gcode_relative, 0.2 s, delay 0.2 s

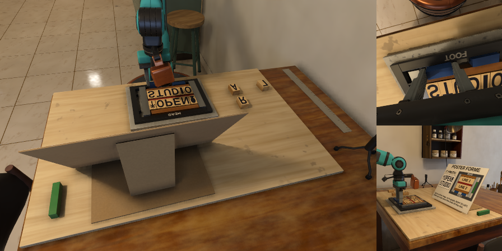R 468 49 66, 0 0 -100, -31 95 0, 49. Camera 1215 202 593, -70 -2 -71, -6 100 3

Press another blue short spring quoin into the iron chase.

G91 G1 X-1.4 Y-0.4 Z-4.4 A0.0 B0.0 C0.0 S33.9
